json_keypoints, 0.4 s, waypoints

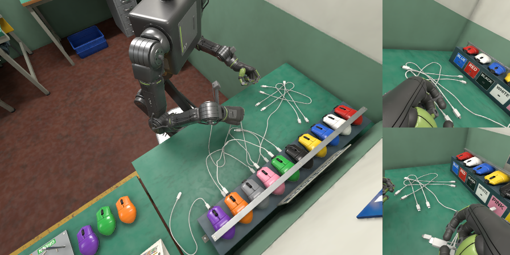R 369 -150 136, -17 48 -86, 95 32 -1, 2, tips 18 33 107, 20 56 109, 7 45 63, -10 43 55, -22 42 51. L 401 72 95, 50 -72 -47, -82 -57 0, 10, tips 17 -29 106, 17 -65 108, 6 -43 74, -10 -40 66, -21 -39 59. Base. Camera 427 -639 855, -24 42 -87, 91 41 -5
{"right": {"points": [388.8, -207.5, 239.6, 358.0, -153.7, 136.2, 379.2, -146.6, 136.0], "thumb": [18.2, 33.2, 106.7], "index": [20.0, 56.1, 109.0], "middle": [6.6, 45.0, 62.5], "ring": [-10.4, 42.7, 55.5], "little": [-22.0, 42.1, 50.7]}, "left": {"points": [341.1, 158.9, 152.3, 389.0, 63.5, 95.5, 413.5, 80.5, 95.5], "thumb": [17.5, -29.4, 106.4], "index": [17.4, -64.9, 108.0], "middle": [6.3, -43.4, 74.0], "ring": [-9.8, -40.2, 66.2], "little": [-21.4, -39.0, 59.4]}, "base": [0.0, 0.0, 0.000]}

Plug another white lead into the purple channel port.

{"right": {"points": [419.2, -206.2, 311.6, 389.3, -151.9, 208.3, 408.5, -145.5, 208.1], "thumb": [17.5, 36.6, 103.2], "index": [20.5, 48.6, 104.3], "middle": [6.6, 44.8, 62.7], "ring": [-10.6, 43.0, 55.2], "little": [-21.6, 42.0, 50.7]}, "left": {"points": [341.4, 159.0, 152.0, 389.4, 63.5, 95.4, 413.9, 80.5, 95.4], "thumb": [17.4, -28.6, 106.5], "index": [17.5, -65.2, 107.8], "middle": [6.3, -43.6, 74.0], "ring": [-9.8, -40.2, 65.9], "little": [-20.8, -39.3, 58.8]}, "base": [0.0, -0.1, 0.000]}
